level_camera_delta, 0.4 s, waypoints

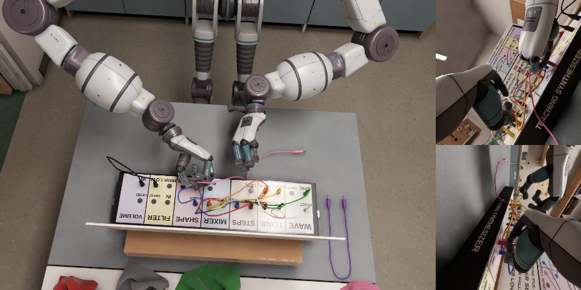R -37 1105 377, 0 48 -88, 99 -10 -5, 0, tips 23 47 133, 28 68 134, 9 55 79. L 128 1064 425, 22 57 -79, 43 67 61, 7, tips 24 -39 133, 26 -78 135, 9 -54 93. Base. Camera 1194, 2 90 43, 100 -3 0

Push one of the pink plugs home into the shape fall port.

R496512500501500500500t505520488i505480487m500501499 L500500498500500500501t500500501i500499500m500500499
